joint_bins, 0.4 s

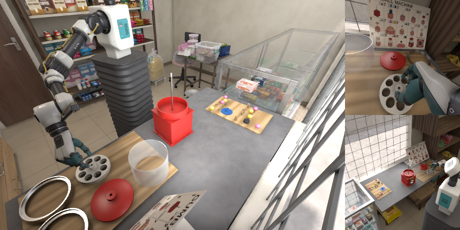R joints 3 61 70 65 -40 32, 448 -655 80, 28 30 -91, 73 -68 0, 26, tips 15 19 124, 15 75 125, 6 43 75, -10 40 67, -21 39 59. Torso joints 432. Base. Camera 943 -788 584, -44 66 -61, 84 54 -3

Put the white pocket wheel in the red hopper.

140 113 108 128 131 106 68 128 128 128 128 128 128 128 128 128 128 128 128 128 128 128 128 128 128 128
